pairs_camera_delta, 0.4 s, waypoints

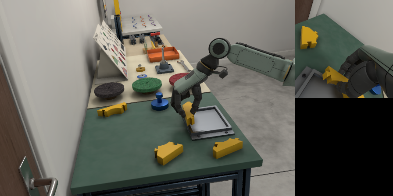R 152 51 1056, 9 89 44, -100 9 3, 16, tips 20 38 148, 30 73 150, 9 74 149, -14 52 68. Base. Camera 582, -10 -90 -43

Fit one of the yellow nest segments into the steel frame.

position x=+14 y=+1 z=+5 rotation rx=-0.4 ry=-2.9 rz=-2.0 grip=-15 thumb thumb_x=+3 thumb_y=+23 thumb_z=-8 index index_x=-2 index_y=-12 index_z=-4 middle middle_x=-2 middle_y=-10 middle_z=-4 ring ring_x=+0 ring_y=+0 ring_z=+0 | base forward=+0 left=+0 turn_left=-0.1
